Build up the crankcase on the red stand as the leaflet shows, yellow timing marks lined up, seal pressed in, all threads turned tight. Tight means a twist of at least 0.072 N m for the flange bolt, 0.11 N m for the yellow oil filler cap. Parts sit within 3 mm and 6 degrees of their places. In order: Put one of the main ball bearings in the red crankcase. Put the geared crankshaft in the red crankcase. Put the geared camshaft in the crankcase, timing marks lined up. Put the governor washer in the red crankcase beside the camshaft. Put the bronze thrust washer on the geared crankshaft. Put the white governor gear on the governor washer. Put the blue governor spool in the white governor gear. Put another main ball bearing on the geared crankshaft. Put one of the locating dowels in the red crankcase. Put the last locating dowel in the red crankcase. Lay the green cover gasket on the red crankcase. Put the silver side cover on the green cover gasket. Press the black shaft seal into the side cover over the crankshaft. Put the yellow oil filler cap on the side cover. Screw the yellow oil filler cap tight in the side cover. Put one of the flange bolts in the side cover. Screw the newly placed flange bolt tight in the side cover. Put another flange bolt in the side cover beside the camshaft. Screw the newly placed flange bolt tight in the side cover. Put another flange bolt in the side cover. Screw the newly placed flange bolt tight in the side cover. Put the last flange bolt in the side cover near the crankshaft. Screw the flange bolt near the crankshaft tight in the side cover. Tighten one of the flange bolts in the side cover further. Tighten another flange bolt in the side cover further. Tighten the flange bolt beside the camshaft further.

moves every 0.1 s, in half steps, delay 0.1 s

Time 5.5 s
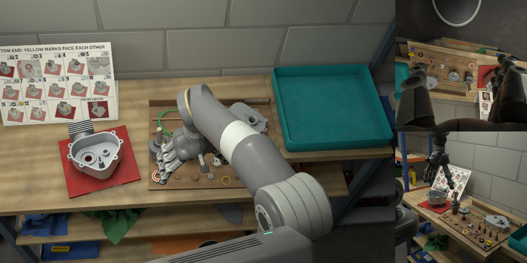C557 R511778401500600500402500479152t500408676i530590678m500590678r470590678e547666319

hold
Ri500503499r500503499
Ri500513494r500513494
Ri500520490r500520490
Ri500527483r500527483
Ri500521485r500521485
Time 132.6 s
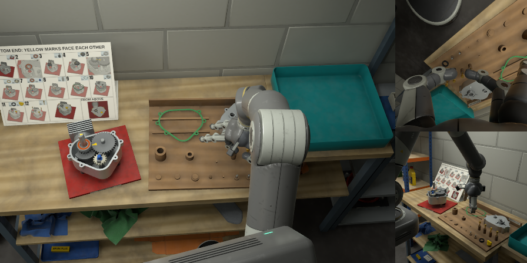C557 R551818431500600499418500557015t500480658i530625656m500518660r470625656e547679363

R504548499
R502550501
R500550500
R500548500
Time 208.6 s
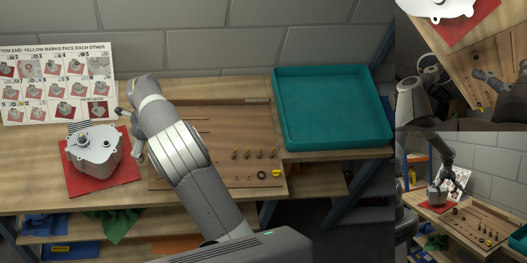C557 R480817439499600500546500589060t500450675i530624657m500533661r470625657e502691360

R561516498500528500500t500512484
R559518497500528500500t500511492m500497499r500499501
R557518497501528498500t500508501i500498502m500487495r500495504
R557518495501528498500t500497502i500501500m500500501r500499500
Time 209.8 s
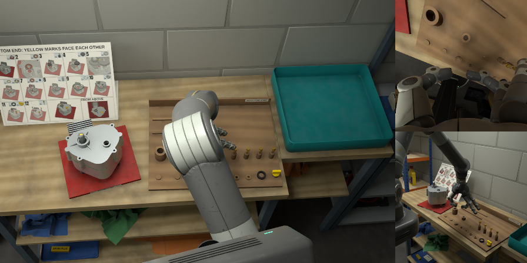C557 R519828437499600500591501542031t500469657i530622659m500524658r470622659e509691366

R559518497500530500500i500502499
R559518497500530500500
R559518495500528500500
R557516495500528500500
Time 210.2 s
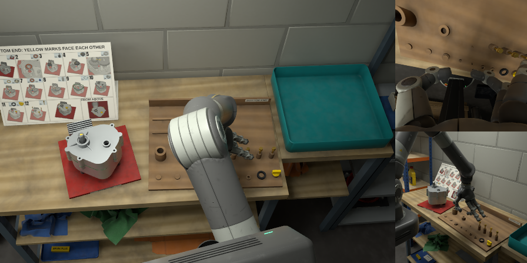C557 R532832436500600500598500520039t500468658i530625657m500530660r470624657e512693370

R559516497500528500500e505514520
R559518497501528498500e506516522
R559518497501528498500e513514522
R557516497500528500500
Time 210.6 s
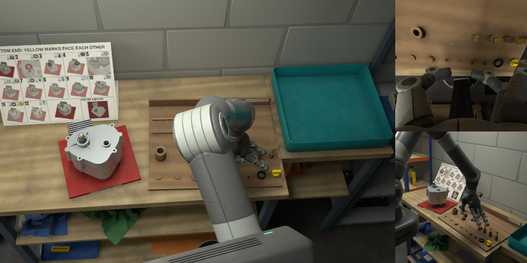C557 R545836435500600500600500498039t500468658i530624658m500530660r470624657e514696375

R559516495500528500500
R559518495500528500500
R557518497500528500500
R556518499501528498500
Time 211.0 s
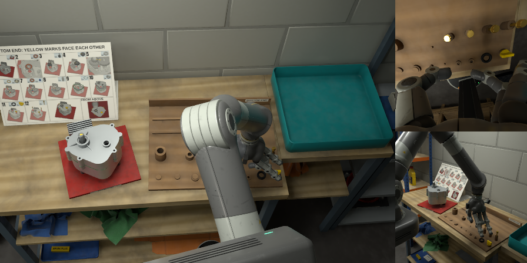C557 R558840434500600500597500476039t500468658i530624658m500530660r470625657e519699381

R554518498501526498500
R551518497500524500500
R547520496500522500500
R538522498500518500500
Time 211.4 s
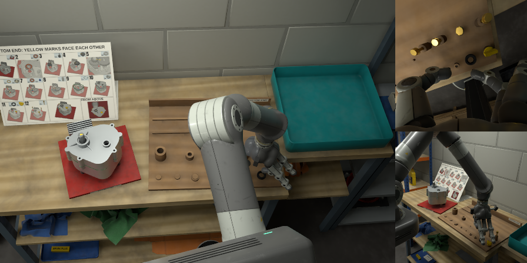C557 R570844434500600500590500457039t500468658i530624658m500530660r470625657e523704387

R525522499500512500500
R513514499
R504504499501502498500
hold
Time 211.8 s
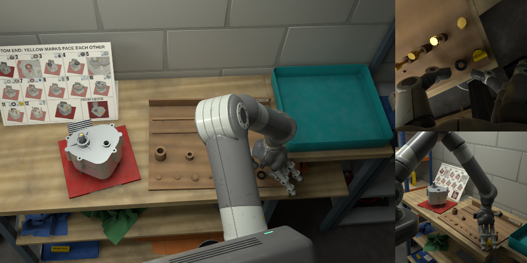C557 R575848434500600500587500450039t500468658i530624658m500530660r470625657e525706389

hold
hold
hold
hold
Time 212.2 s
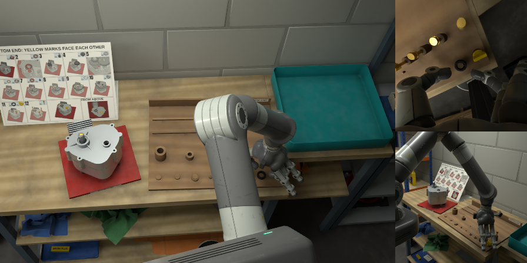C557 R575848434500600500587500450039t500468658i530624658m500530660r470625657e524706389

R500514500
R500530500
R499532502501500502500
R500524500
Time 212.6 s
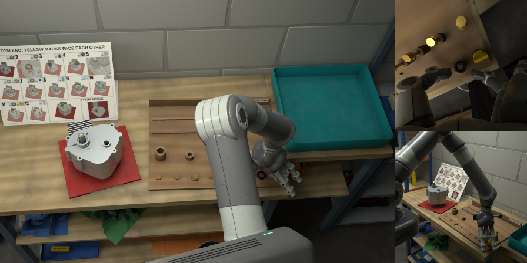C557 R575852434500600500587500450039t500468658i530624658m500530660r470625657e526709392

R501512498
R500504500
hold
hold
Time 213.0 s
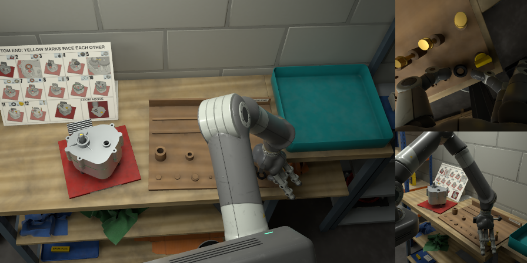C557 R575855434499600500587501450039t500468658i530624658m500530660r470625657e526710392

Rt500506500m500496500
Rt500507500m500495500
Rm500495500
Rm500495500
Rt500502500m500495500
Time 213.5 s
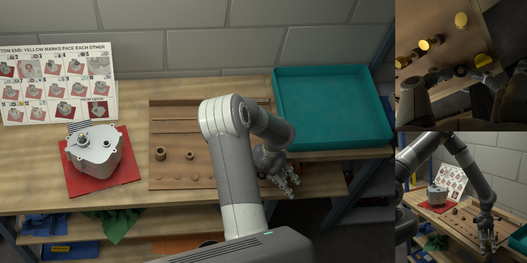C557 R575855434499600500587501450029t500474658i530624658m500525660r470625657e526710392

Rt500502500m500495500
Rt500503500m500495500
Rt500499500m500499500
Rt500501498i500500499m500497498r500498502
Rt500503497i500496503m500494496r500493506
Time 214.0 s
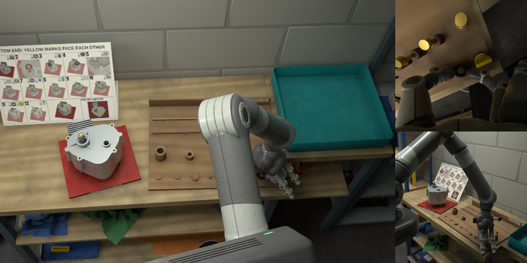C557 R575855434499600501587501450024t500474659i530623658m500521661r470625657e526710392

Rt500504497i500493506m500493496
Rt500504498i500493505m500493497r500492506
Rt500505498i500494504m500492497r500492506
Ri500495504r500492506
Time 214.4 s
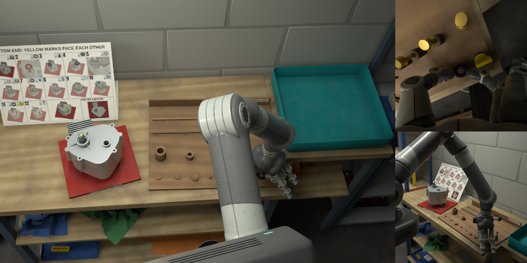C557 R575855434499600500587501450023t500474658i530613667m500521660r470616664e526710392

R500498500i500492505r500492505
R500492500r500492505
R500486500r500492505
R500478500i500495502r500492505
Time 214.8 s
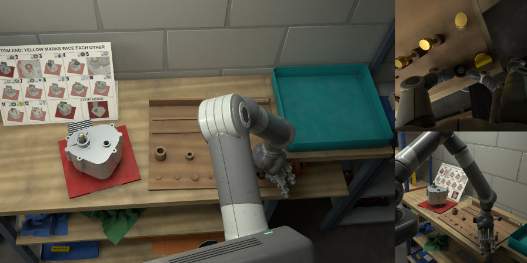C557 R575854434499600501587501450023t500474658i530605672m500521660r470606671e526709392

R500476500i500495502r500492504
R500484500i500495503r500495502
Ri500494503r500497501
Rr500497501
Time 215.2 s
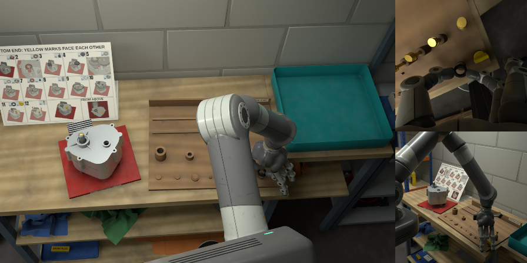C557 R575850434499600501587501450023t500474658i530599674m500521660r470597675e526707390

Ri500498501
R501496498i500498500
R501478498
R500456500
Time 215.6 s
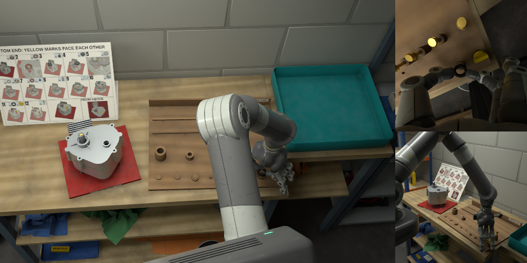C557 R575849434499600500587501450023t500474658i530594676m500521660r470595676e525706389

R500432500
R498414499
R498398501
R491388502498496499500
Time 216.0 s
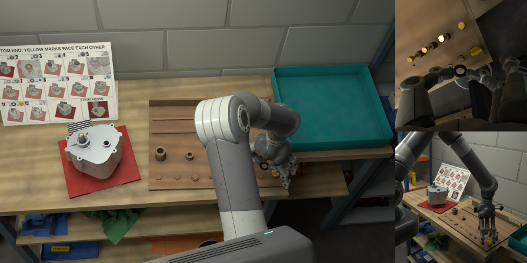C557 R574833434499600501587501450023t500474658i530594676m500520660r470595676e523695379

R468390504498484499500
R443404505498468499500
R413436507498452499500
R392466510498442499500
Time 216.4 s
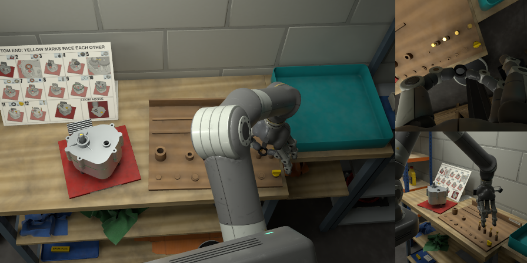C557 R565810435500600501594501466023t500474658i530594676m500520660r470595676e521684364

R381486509498438499500e475488464
R378494508498436499500
R379494509499434502500
R381494509499436502500
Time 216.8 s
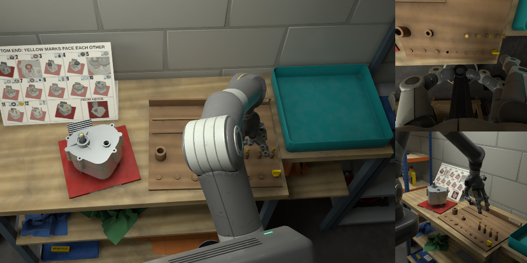C557 R539807436500600500599500514023t500474658i530594676m500520660r470595676e516682357

R381496509499436502500
R379496509499436502500
R380494507499436502500
R380494507501436502500
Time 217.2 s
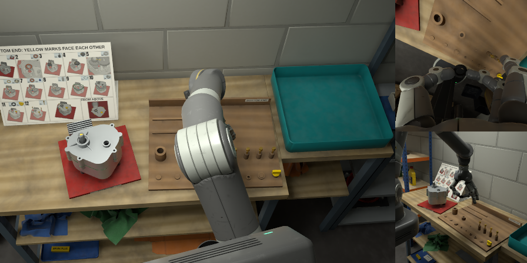C557 R512806438500600500580500560023t500474658i530594676m500520660r470595676e512683355

R381494509501438502500
R381494509499438502500
R381496509499436502500
R381496509499436502500e465528513
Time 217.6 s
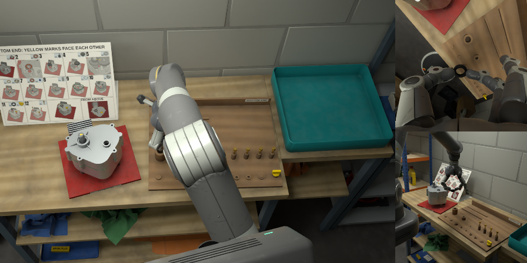C557 R486805440499600499542501591023t500474658i530594676m500520660r470595676e507687357

R382494507499436502500
R380494507501436502500
R381496509501438502500
R383496510499438502500
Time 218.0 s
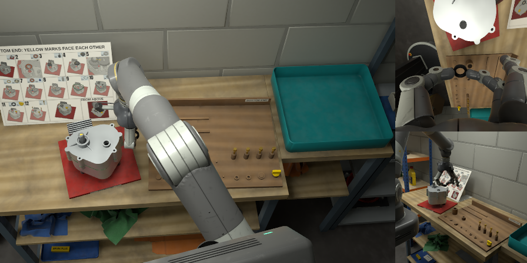C557 R459803441499600499493501600023t500474658i530594676m500520660r470595676e498695362

R383496510499438502500
R388496509499440502500
R403500507501448502500
R420506505501458502500
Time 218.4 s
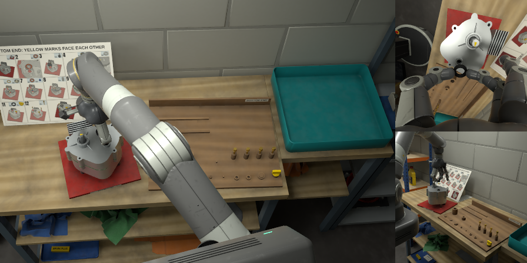C557 R434803443500600498448502586023t500474658i530594676m500520660r470595676e490709369

R445514504499470502500
R466518503499482502500
R485512502
R498502501501498502500
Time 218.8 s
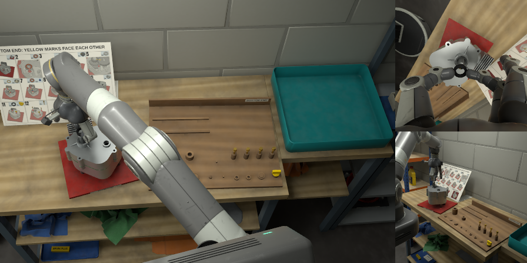C557 R423806444500600497432502573023t500474658i530594676m500520660r470595676e486717372

R502498501
hold
R500500500
hold
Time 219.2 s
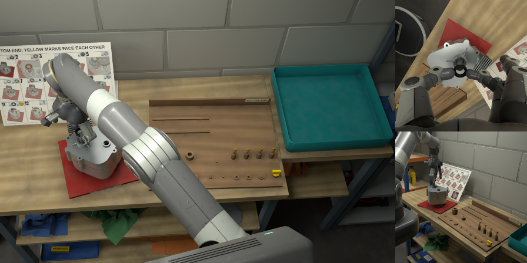C557 R422806444499600498432501573023t500474658i530594676m500520660r470595676e486716372

hold
hold
R501506498499500502500
R501512496501500502500
R503514497501500502500
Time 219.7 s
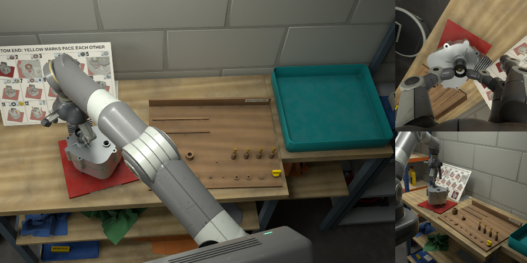C557 R422807443498600498432500573023t500474658i530594676m500520660r470595676e487716371

R501514498
R500524500
R500534500
R500534500
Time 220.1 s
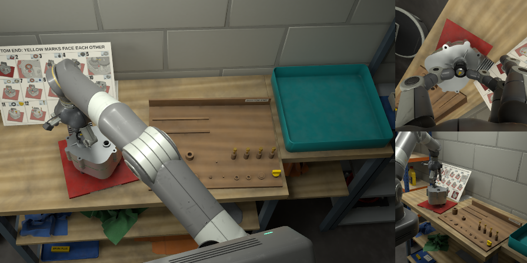C557 R422812443497600498432500573023t500474658i530594676m500520660r470595676e486717372

R500524500
R502512501
hold
R500500500
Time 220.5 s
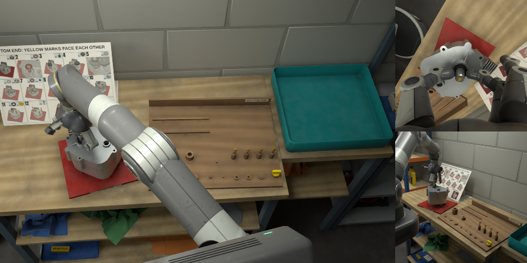C557 R423816443497600498432499573023t500474658i530594676m500520660r470595676e486718373

hold
Rt500504498m500494498
Rt500501499m500498499
Rt500499500m500501500
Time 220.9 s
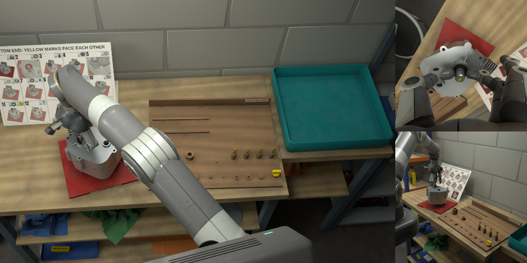C557 R423816443497600498432499573023t500474658i530594676m500520660r470595676e486718372

Rt500498500m500502500
Rt500496500m500504500
Ri500506498m500505500r500505497
Rt500498500i500518491m500504500r500516492
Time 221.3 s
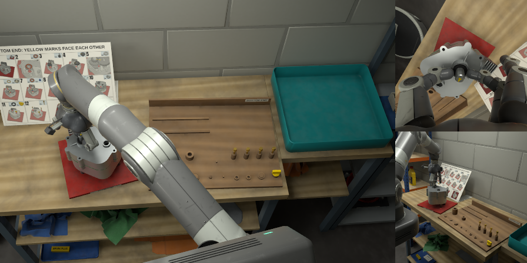C557 R422816443497600498432499573030t500471658i530596676m500524660r470596675e486718372

Ri500520489r500517491
Ri500516489r500519488
R502496501501500496500t500501500i500513490r500514490
R502494501504500495500t500501500i500510492r500510492
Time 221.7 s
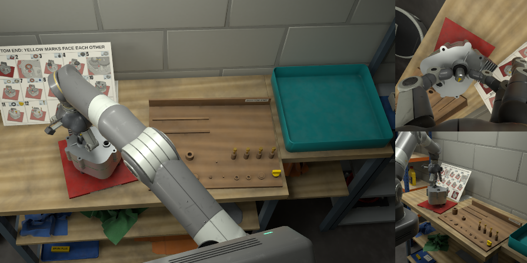C557 R423815443498600499432500573032t500471658i530617663m500526660r470619662e485718372

R502492499503500497500r500505495
R502490499r500503497
Rr500504496
R500498500i500501499r500503497
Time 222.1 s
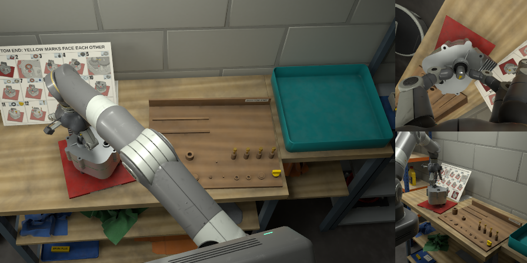C557 R423814443500600500432500573032t500471658i530624658m500526660r470621661e485717371

Rr500503497
hold
Rt500504500m500496500r500505495
R500498500501500498500t500505500m500495500
Rm500495500r500505495
